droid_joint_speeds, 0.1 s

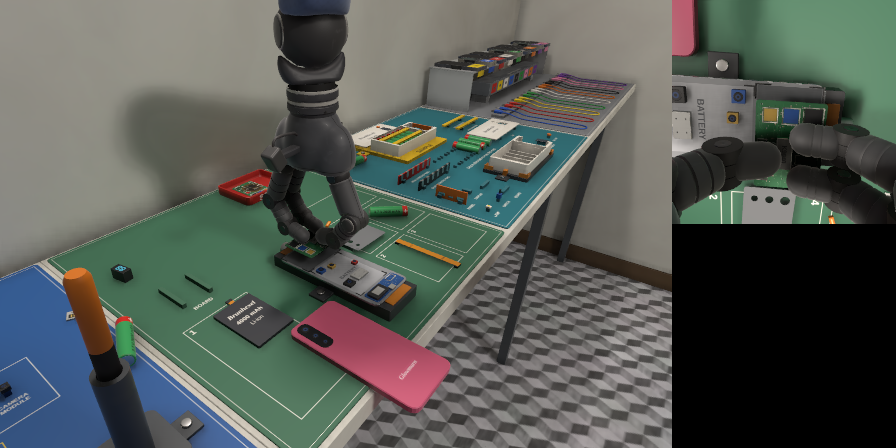R joints 122 15 -112 103 -71 27 149, 719 33 39, 1 -1 -100, 89 45 0, 4, tips 0 -14 159, 15 13 160, -15 13 160. Torso joints 462. Base. Camera 246 230 349, 79 -38 -49, -43 -90 1

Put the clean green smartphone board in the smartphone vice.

[-0.01, 0.00, 0.00, 0.01, 0.00, -0.01, 0.01, 1.00, 0.000, 0.000, 0.000, 0.000, 0.000, 0.000, 0.000, 0.000, 0.000, 0.000, 0.000, 0.000, 0.00]
